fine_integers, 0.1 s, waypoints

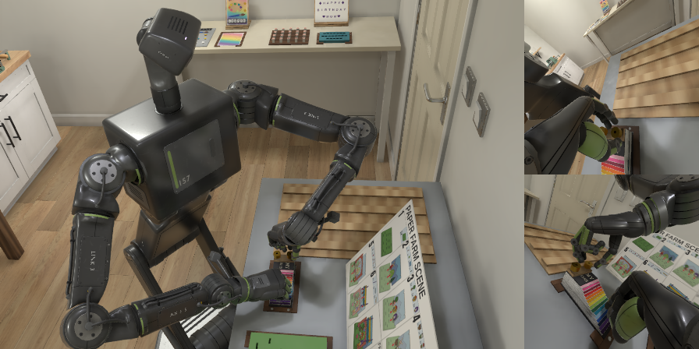R 330 31 42, -2 40 -92, 41 84 36, 0, tips 21 44 80, 17 48 125, 6 44 74, -10 40 66, -22 38 60. L 283 129 75, 1 1 -100, 94 -34 1, 24, tips 15 -28 124, 24 -66 126, 6 -67 125, -10 -40 66, -21 -39 60. Base. Camera 914 -488 1069, -59 51 -63, 69 72 -7
33040,3109,4188,-6225,-29122,-6038,0,2115,4438,8018,1719,4779,12453,592,4357,7430,-1016,3991,6620,-2224,3831,6024,28273,12899,7536,25734,18017,155,2381,1511,-2778,12388,2382,-6642,12574,591,-6675,12509,-983,-4010,6579,-2138,-3932,5953,0,0,0

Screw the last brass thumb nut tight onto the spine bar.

33041,3074,4189,-6224,-29116,-6043,0,2084,4421,8006,1689,4856,12498,571,4395,7439,-1025,4011,6666,-2221,3831,6017,28263,12992,7003,25658,18135,171,2257,1537,-2904,12394,2378,-6636,12575,588,-6683,12506,-986,-4014,6577,-2163,-4030,5812,58,31,1
